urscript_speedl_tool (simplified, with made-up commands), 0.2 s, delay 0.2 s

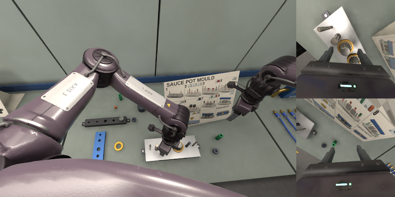R 418 544 300, 0 100 0, 63 0 78, 71. L 90 649 168, 0 100 0, 53 0 85, 78. Base. Camera 1576, 0 81 58, 100 0 0

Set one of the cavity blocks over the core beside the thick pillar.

right: speedl(in_tool([0.000, 0.000, 0.000, 0.00, 0.00, 0.00]), a=5)
right: rq_move(90)
left: speedl(in_tool([0.158, 0.085, -0.129, 0.00, 0.00, 0.00]), a=5)
left: rq_move(73)
set_base([0.000, 0.000, 0.00])
